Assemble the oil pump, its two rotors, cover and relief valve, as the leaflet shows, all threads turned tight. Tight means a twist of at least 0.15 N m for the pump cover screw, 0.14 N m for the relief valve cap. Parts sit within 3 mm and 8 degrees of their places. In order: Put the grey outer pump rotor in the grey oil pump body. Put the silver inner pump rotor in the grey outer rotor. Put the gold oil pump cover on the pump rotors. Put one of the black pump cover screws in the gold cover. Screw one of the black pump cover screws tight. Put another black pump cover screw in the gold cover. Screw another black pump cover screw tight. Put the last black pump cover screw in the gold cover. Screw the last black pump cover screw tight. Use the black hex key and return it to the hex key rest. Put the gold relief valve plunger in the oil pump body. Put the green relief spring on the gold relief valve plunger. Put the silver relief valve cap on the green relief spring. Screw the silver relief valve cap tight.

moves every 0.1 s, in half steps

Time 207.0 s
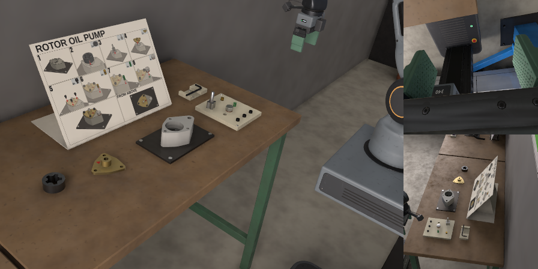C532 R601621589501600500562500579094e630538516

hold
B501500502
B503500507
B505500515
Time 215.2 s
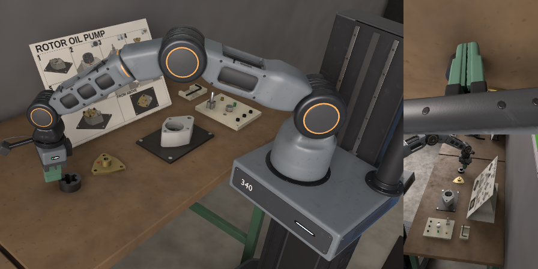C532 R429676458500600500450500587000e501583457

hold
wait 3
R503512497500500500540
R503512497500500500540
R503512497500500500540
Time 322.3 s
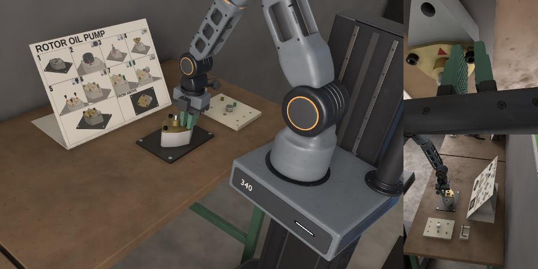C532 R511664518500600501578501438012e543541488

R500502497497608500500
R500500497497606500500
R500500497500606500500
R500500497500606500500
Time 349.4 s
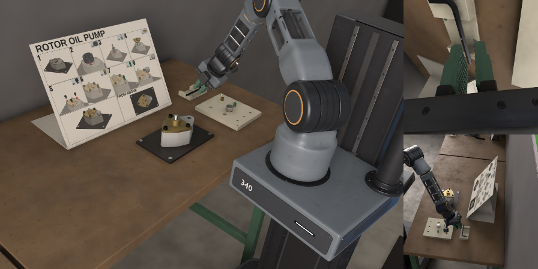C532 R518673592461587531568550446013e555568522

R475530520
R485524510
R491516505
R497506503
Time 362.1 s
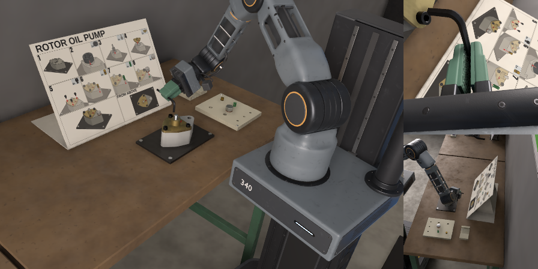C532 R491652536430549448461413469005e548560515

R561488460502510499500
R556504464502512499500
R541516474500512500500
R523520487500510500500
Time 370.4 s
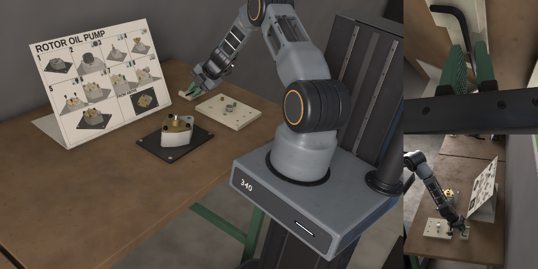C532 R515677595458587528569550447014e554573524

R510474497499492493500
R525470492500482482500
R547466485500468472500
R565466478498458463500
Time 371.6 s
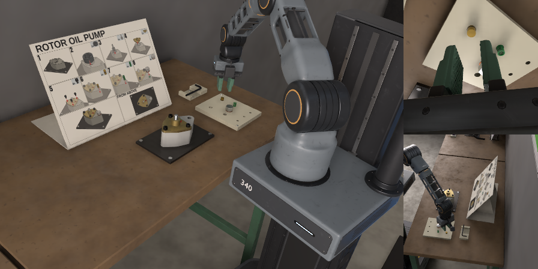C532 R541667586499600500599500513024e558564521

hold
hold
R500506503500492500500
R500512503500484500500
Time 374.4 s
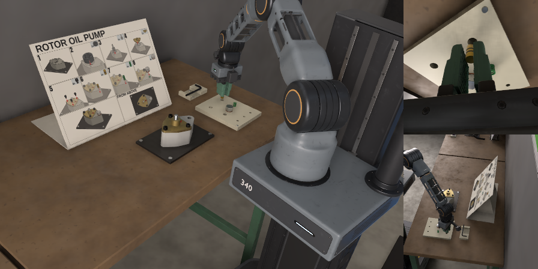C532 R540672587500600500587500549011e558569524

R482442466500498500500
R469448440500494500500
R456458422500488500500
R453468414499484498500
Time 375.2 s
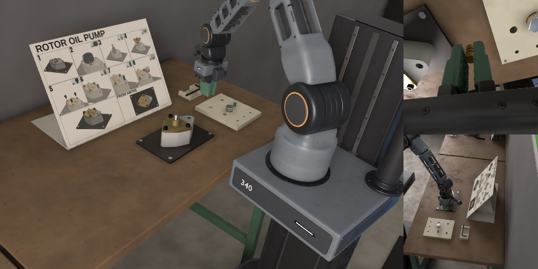C532 R524657557500600500577500564011e552547504

R451500409500480500500
R452504410497482500500
R458510423497482500500
R466516440498482501500
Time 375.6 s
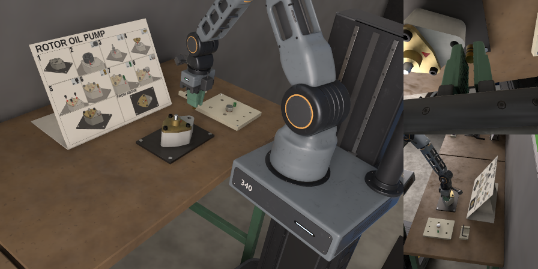C532 R514659537500600500566500575011e547543495

R478520461500486500500
R489518480500492500500
R496512493
hold
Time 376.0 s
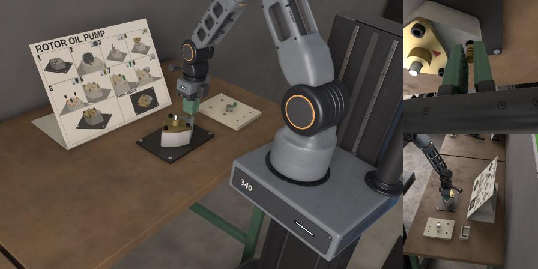C532 R511662533500600500562500579011e544544494

hold
hold
R500504500
R499508498
R499510498
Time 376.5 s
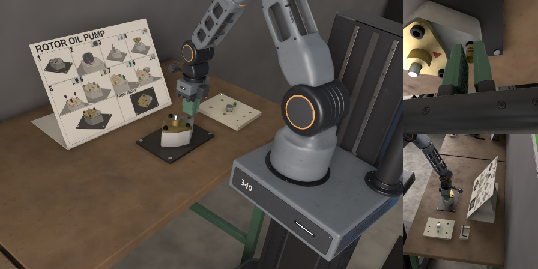C532 R511663533500600500562500579011e544544494

R500508500
R500510500
R500512500
R500512500
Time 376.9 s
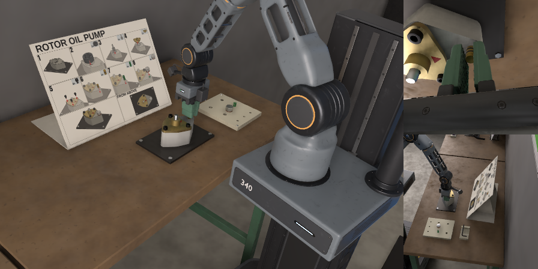C532 R511665533500600500562500579011e543545495

R500512500
R500510500
R500508500
R500504500
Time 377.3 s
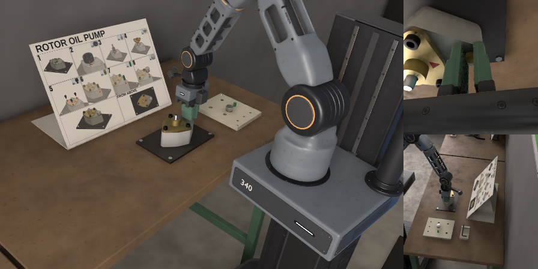C532 R511667533500600500562500579011e542547496

hold
hold
R500500500500498500510
R500500500500498500507
R500500500500500500500
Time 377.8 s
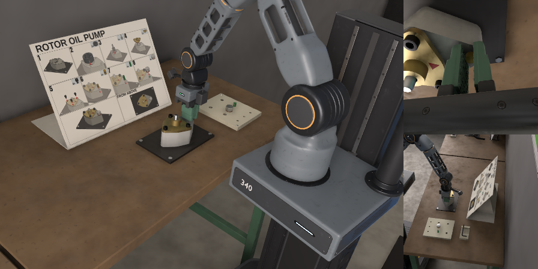C532 R511667533500600500561500579011e542547497

hold
hold
hold
hold
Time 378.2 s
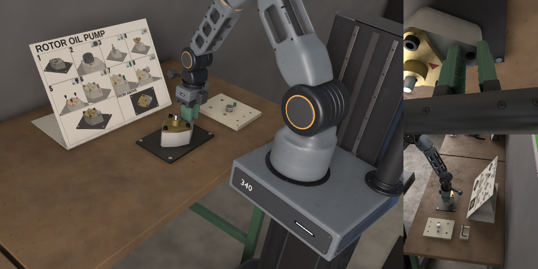C532 R511667533500600500561500579018e542547497

hold
R500488500
R504474502500502500506
R518464519500510500500
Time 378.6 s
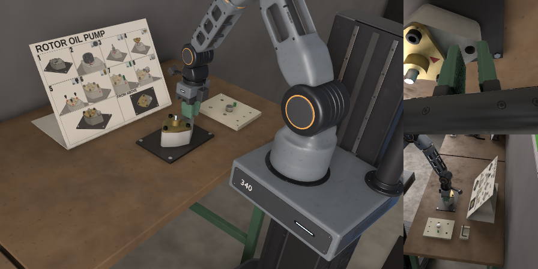C532 R512665533500600500562500579018e543545495

R535462539500520500500
R551470559500536500500
R563482570500550500500
R569494578500560500500
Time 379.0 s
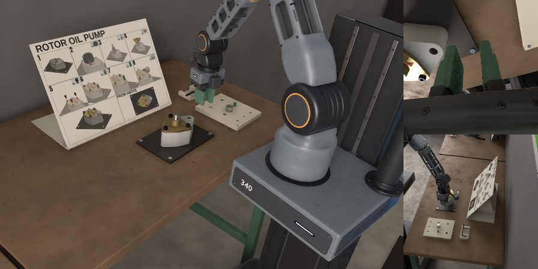C532 R523658546500600500583500556024e551543498

R570502579500562500500
R569506581500562500500
R570512579500562500500
R569516578500562500500
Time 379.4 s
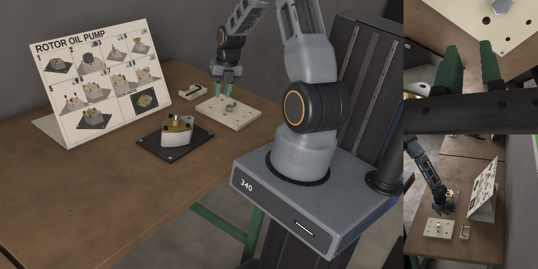C532 R536660561499600500598501519024e557548507

R567520575502562499500
R557520567502560499500
R546522553500558500500
R531520534500544500500
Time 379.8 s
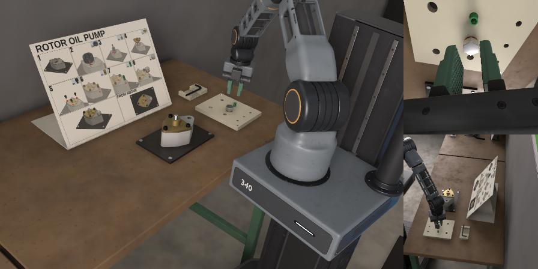C532 R550665576499600500596501470024e563555516

R517516520502528499500
R506508508502514499500
hold
hold
hold
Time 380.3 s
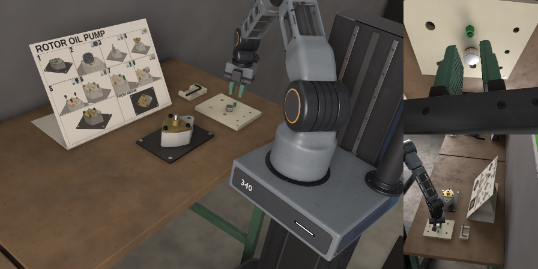C532 R551666578500600500592500462024e563557518

R500508503
R501518504
R502530506
R502538506
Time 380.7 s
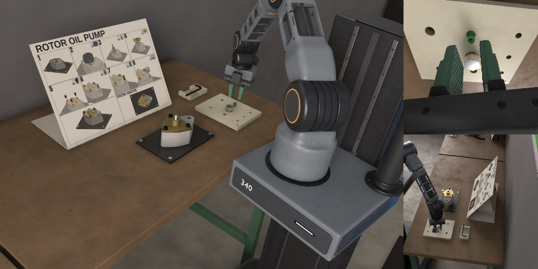C532 R551670579500600500593500462024e563560519

R500538503
R498528501
R500518500
R502512499
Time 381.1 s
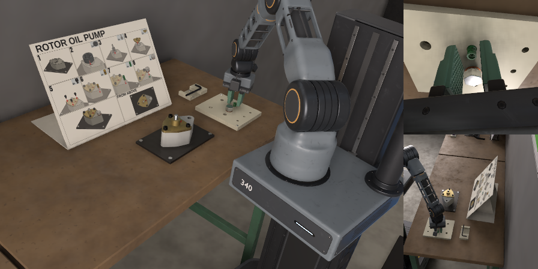C532 R551676579500600500593500462024e563564522

hold
hold
R500500500500500500476
hold
hold
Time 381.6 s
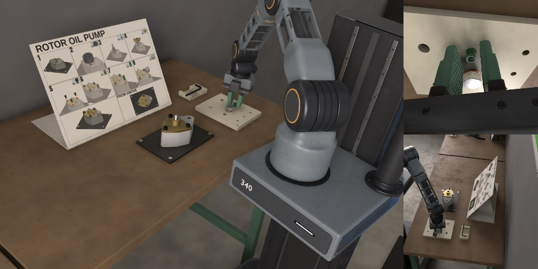C532 R551677579500600500593500462024e563564522

hold
hold
hold
hold
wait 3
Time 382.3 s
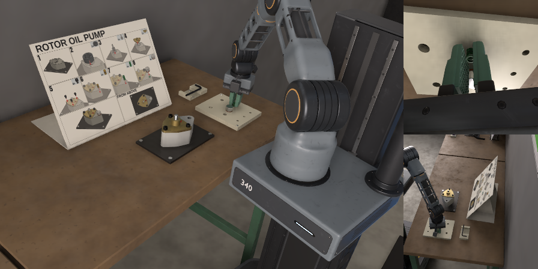C532 R551677579500600500593500462010e563564522

R500488500
R499472498
R496448495
R491432489500498500500
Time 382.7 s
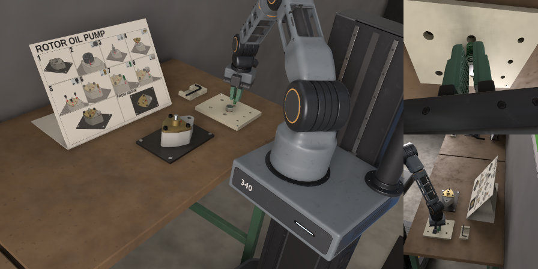C532 R551671579500600500593500462010e563561520

R474428472500490500500
R458436449499480498500
R444452435499464498500
R437466427498450501500
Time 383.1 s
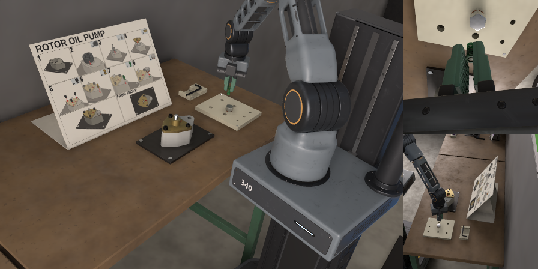C532 R541657567500600500598500482010e560549510

R435478424498440501500
R431486422500438500500
R430496421500436500500
R431502419500438500500
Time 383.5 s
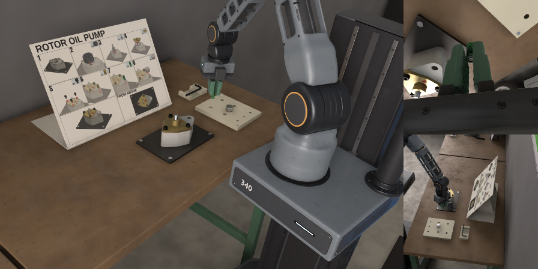C532 R527654551500600501596500527010e555543500

R432508421498438501500
R433514425498438501500
R442520436500438500500
R454524447500442500500
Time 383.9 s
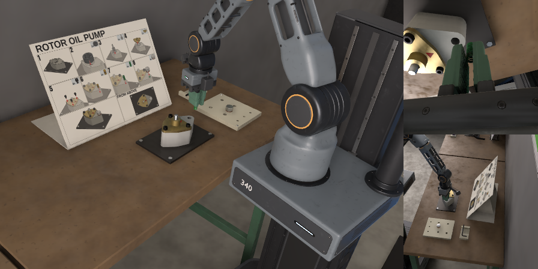C532 R515657537500600501578500562010e548542494

R472524466500456500500
R486520483500472500500
R496512495498486501500
hold
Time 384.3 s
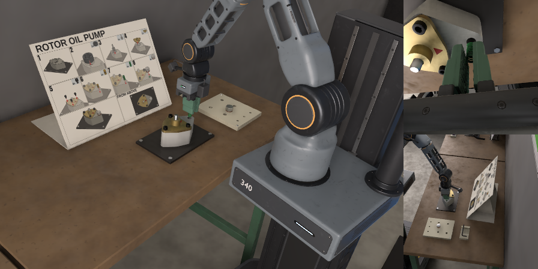C532 R512661533500600500561500579010e545543493

hold
hold
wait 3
R500504500
R500506500
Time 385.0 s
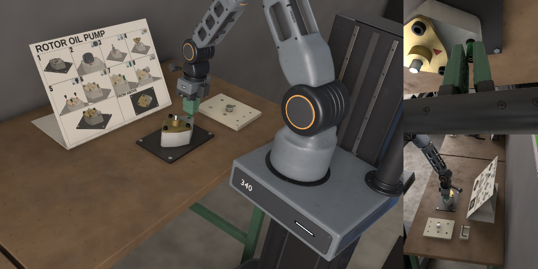C532 R512661533500600500561500579010e545543494

R500508500
R500506500
R500504500
R500504500
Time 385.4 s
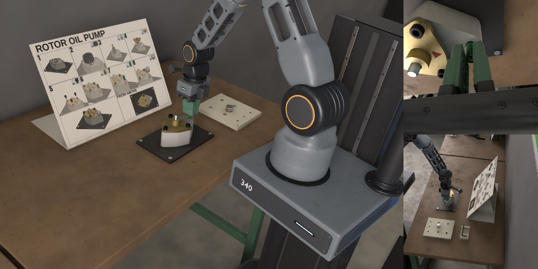C532 R512663533499600500561500579010e544544494

R500504500
R499504498
hold
R500500500
hold
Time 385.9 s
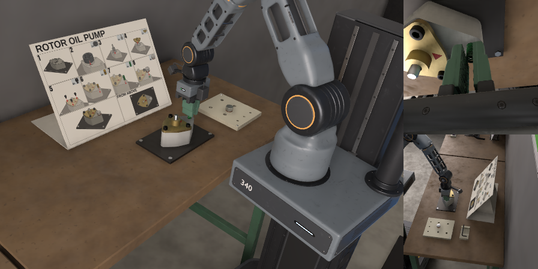C532 R511663533499600500561500579010e544544495

hold
R500506500
R500512500
R500514500
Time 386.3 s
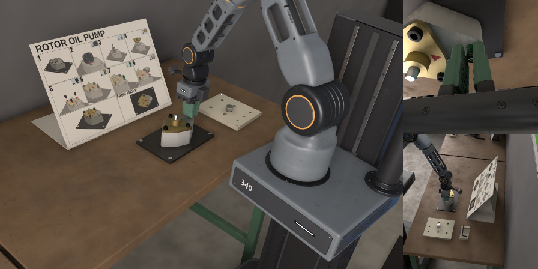C532 R512664533500600500561501579010e543545495

R500514500
R500512500
R500510500
hold
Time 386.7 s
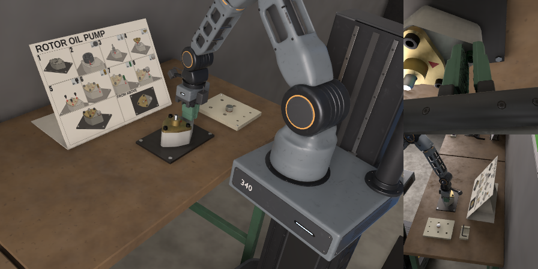C532 R512667533500600500561501579010e542547497

hold
hold
R500500500500500500510
R500500500500500500508
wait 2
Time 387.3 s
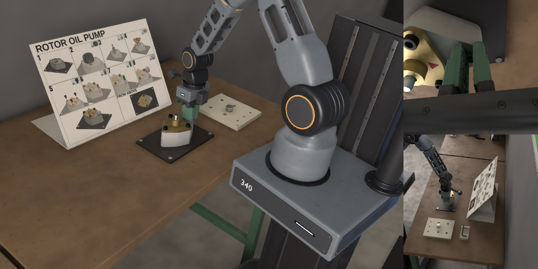C532 R512667533499600500561501579013e542547497

hold
hold
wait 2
R500486500
R504472505500500500522
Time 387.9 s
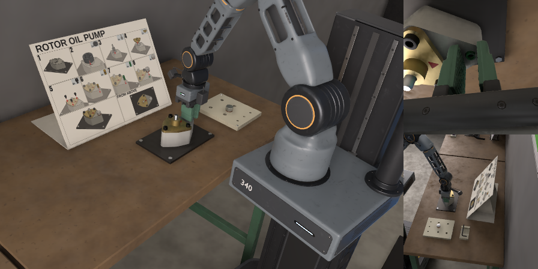C532 R512666533499600500561500579018e543546496

R521462519502492499500
R540460539502484499500
R558470561500474500500
R569486575500464500500
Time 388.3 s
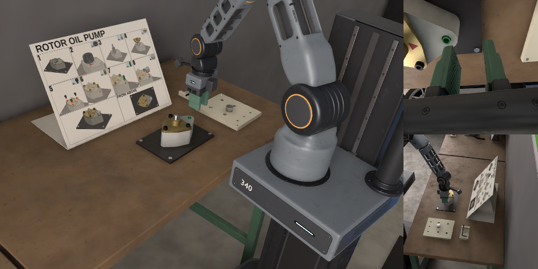C532 R519659541499600500552500585035e549543496

R576500577499458498500
R578508579499456498500
R576516580502456499500
R572522575502458499500
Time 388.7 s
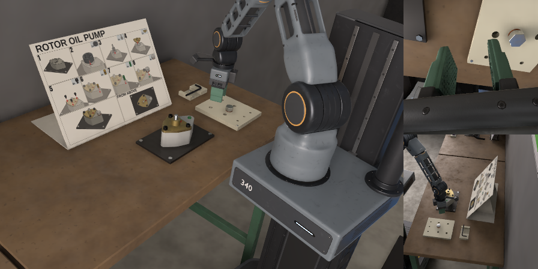C532 R535660557500600499523501597040e557547505

R565524566502458499500
R553524555502460499500
R535522536502468499500
R518520519502478499500
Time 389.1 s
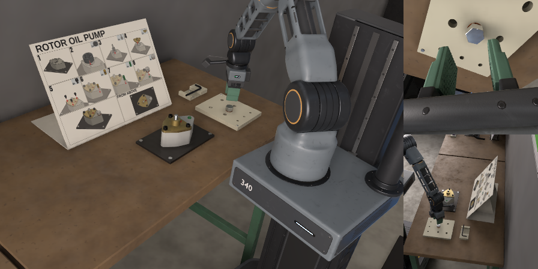C532 R546665569500600500495500600040e561553513

R508512506500488500500
R503504503
hold
hold
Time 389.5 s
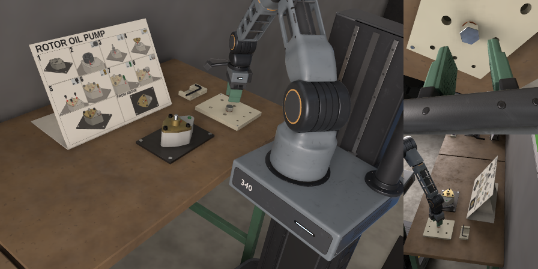C532 R547666570500600499490501599040e562554514

R497508500
R494518499
R494530499500502500500
R494536499
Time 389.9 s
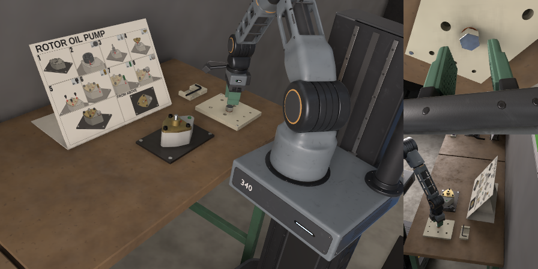C532 R547670570500600499490501600040e561556516

R496536498
R499530498502502499500
R500518500
R500512500
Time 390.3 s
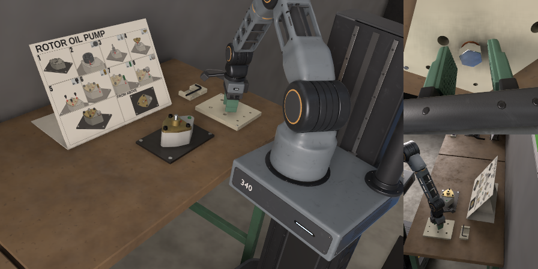C532 R546676570501600500492500600040e560560518

hold
hold
R500498500501500502460
hold
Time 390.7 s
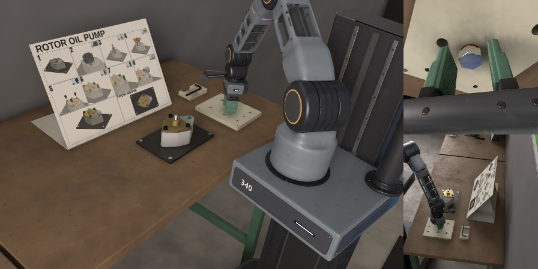C532 R546677570500600500492500600040e560560519

R500500500
hold
hold
hold
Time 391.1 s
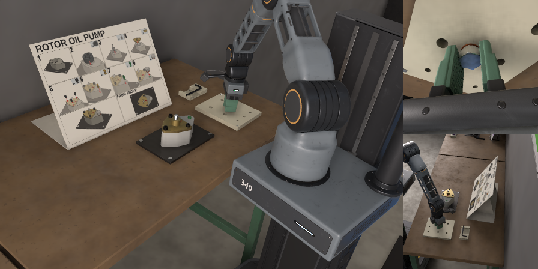C532 R546677570500600500492499600023e560560519

hold
hold
R499486498
R495472494500496500500
R478456477500484500500
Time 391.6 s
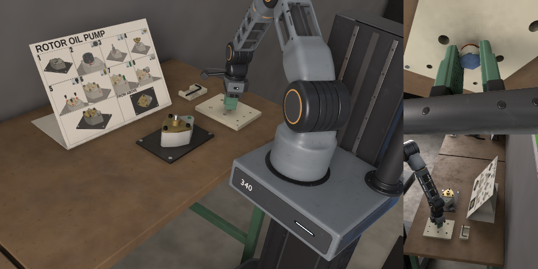C532 R546674569500600501491499600023e560558517

R460448455499466498500
R443448440499440498500
R434452430500420500500
R429460423498410501500
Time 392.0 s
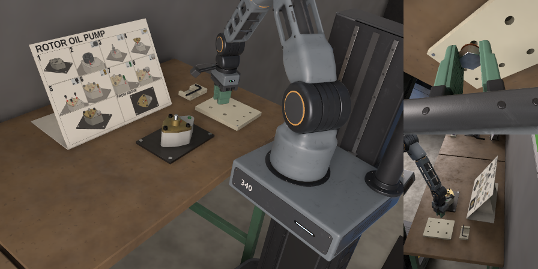C532 R535663558500600501452499588023e555548507

R427466420498406501500
R426476419500404500500
R426484419500404500500
R433500428499406498500
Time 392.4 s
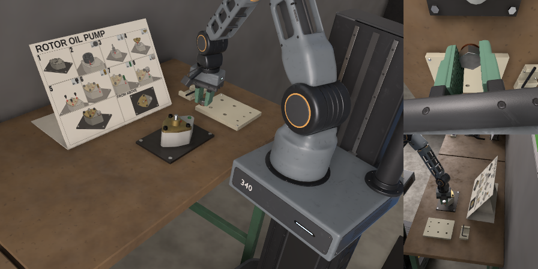C532 R519658541500600501407500537023e550542496

R446516444500412500500
R466524465498428501500
R484524484498450501500
R495516497500476500500
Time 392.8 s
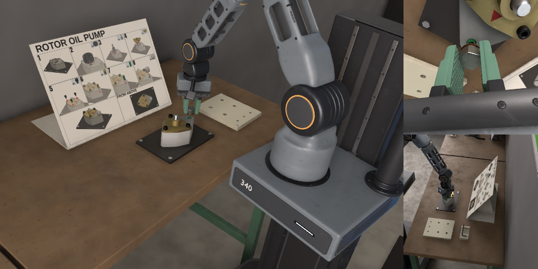C532 R512662532500600500401500485023e545544494

hold
hold
hold
R501502502
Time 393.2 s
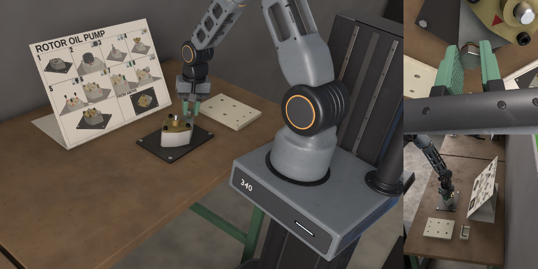C532 R511662532500600500402500482023e544544494

R501506502
R501510502
R500508500
R500506500
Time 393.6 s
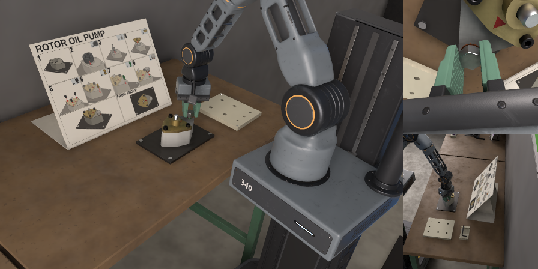C532 R512664533500600500402500482023e543545495

R500504500
hold
R500502500
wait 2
R500502500500546500500
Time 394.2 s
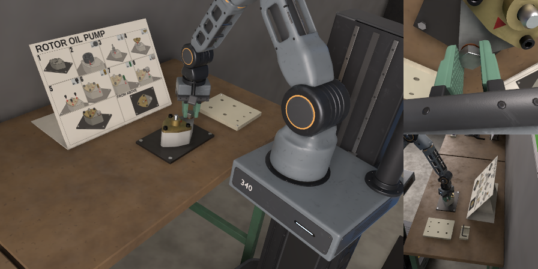C532 R512664533500600500401500485023e543545495

R500502500500592500500
R500502500500612500500
R500502500498614501500
R500502500498616501500
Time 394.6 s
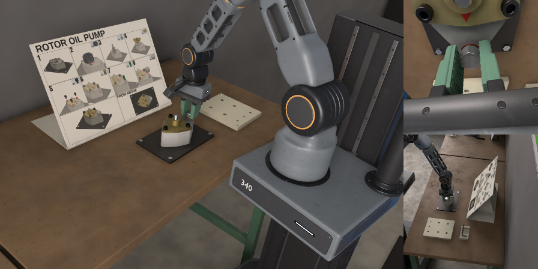C532 R512665533500600500421500561023e543545495

R500502500500616500500
R500502500500616500500
R500502500498616501500
R500502500498616501500
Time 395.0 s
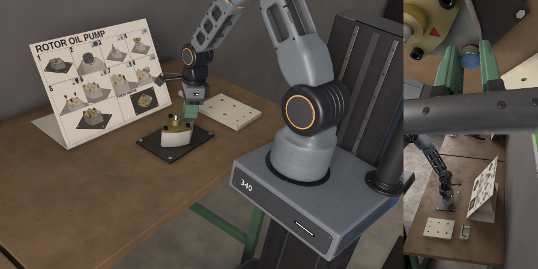C532 R512665533500600500482500598023e543545495

R500502500500616500500
R500502500500616500500
R500502500498616501500
R500502500498616501500
